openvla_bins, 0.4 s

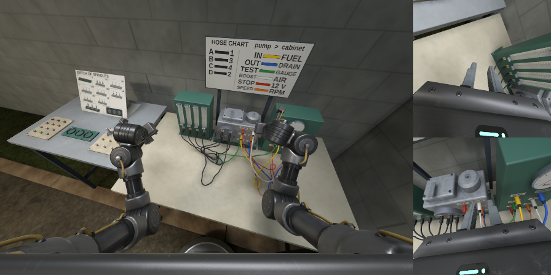R 277 -50 674, 16 -17 97, 98 14 -13, 25. L -274 -14 694, -1 0 100, 79 -61 1, 25. Base. Head 0 48. Camera 718, 0 -67 -74

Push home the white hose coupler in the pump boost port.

113 143 145 83 125 140 59 127 128 128 128 128 128 59 128 128 128 128 128
